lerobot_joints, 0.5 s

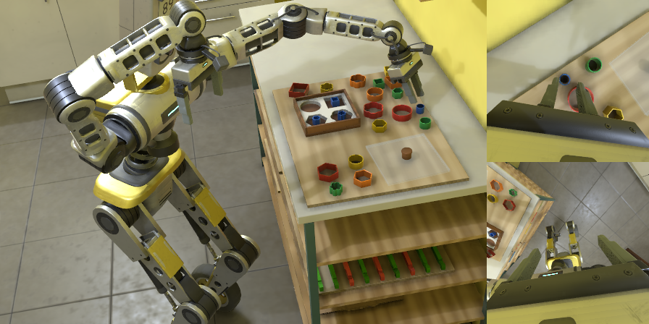R joints 160 28 -115 87 -31 107 -126, 315 -132 417, 0 0 -100, 0 -100 0, 110. L joints 104 62 -120 50 -64 59 -25, 558 560 70, 41 -5 -91, -11 -99 0, 33. Torso joints 335. Base. Camera 1130 -1105 1247, -47 63 -62, 85 52 -11
{"right_j1.pos": 160.5, "right_j2.pos": 27.7, "right_j3.pos": -115.2, "right_j4.pos": 86.7, "right_j5.pos": -30.8, "right_j6.pos": 107.5, "right_j7.pos": -125.7, "right_grip.pos": 100, "left_j1.pos": 104.3, "left_j2.pos": 62.2, "left_j3.pos": -119.6, "left_j4.pos": 50.3, "left_j5.pos": -63.9, "left_j6.pos": 58.9, "left_j7.pos": -24.9, "left_grip.pos": 30, "t1.pos": 335.2, "forward.pos": 0.0, "left.pos": 0.0, "turn_left.pos": 0.0}

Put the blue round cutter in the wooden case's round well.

{"right_j1.pos": 160.4, "right_j2.pos": 27.6, "right_j3.pos": -115.2, "right_j4.pos": 86.6, "right_j5.pos": -30.8, "right_j6.pos": 107.5, "right_j7.pos": -125.7, "right_grip.pos": 100, "left_j1.pos": 100.6, "left_j2.pos": 60.1, "left_j3.pos": -118.5, "left_j4.pos": 46.5, "left_j5.pos": -61.8, "left_j6.pos": 55.8, "left_j7.pos": -25.0, "left_grip.pos": 30, "t1.pos": 335.1, "forward.pos": 0.0, "left.pos": 0.0, "turn_left.pos": 0.0}
